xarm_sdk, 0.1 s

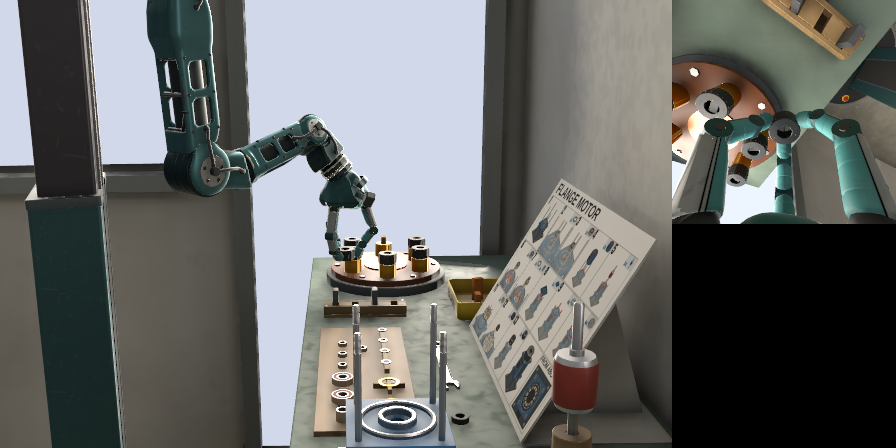R 379 129 89, 0 0 -100, -97 25 0, 29, tips 0 -23 151, 21 12 152, -18 11 151. Camera -9 -1375 505, 23 95 -23, 97 -24 -2
arm.set_servo_cartesian([379.2, 128.9, 89.2, 179.7, 0.2, -104.2])
arm.set_gripper_position(167)
arm.move_thumb(0.0, -23.2, 151.3)
arm.move_index(20.9, 12.1, 152.0)
arm.move_middle(-18.4, 10.6, 151.0)

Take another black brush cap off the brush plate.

arm.set_servo_cartesian([359.8, 106.5, 54.9, 179.7, 0.0, -104.2])
arm.set_gripper_position(83)
arm.move_thumb(0.0, -6.0, 143.3)
arm.move_index(-4.1, -3.9, 136.9)
arm.move_middle(1.7, -0.4, 139.9)
